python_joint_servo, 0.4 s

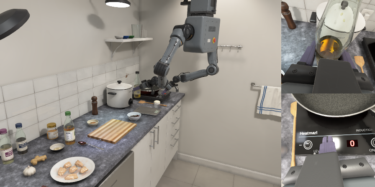R joints -18 -2 -10 92 -6 -35 -11, 419 -107 85, 60 24 -77, 38 -92 0, 2. L joints -3 48 -61 107 59 -32 37, 426 302 211, 88 18 -43, 20 -98 0, 60. Torso joints 771. Base. Camera -827 1715 708, 62 -73 -28, -76 -65 1
right.servo_j([-0.317, -0.041, -0.172, 1.601, -0.096, -0.613, -0.190])
right.gripper.move(0.002)
left.servo_j([-0.060, 0.832, -1.071, 1.864, 1.027, -0.566, 0.644])
left.gripper.move(0.060)
torso.move(0.771)
base.move(0.000, 0.000, 0.000)

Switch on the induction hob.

right.servo_j([-0.385, -0.034, -0.169, 1.752, -0.097, -0.700, -0.183])
right.gripper.move(0.006)
left.servo_j([-0.061, 0.833, -1.071, 1.867, 1.029, -0.566, 0.641])
left.gripper.move(0.050)
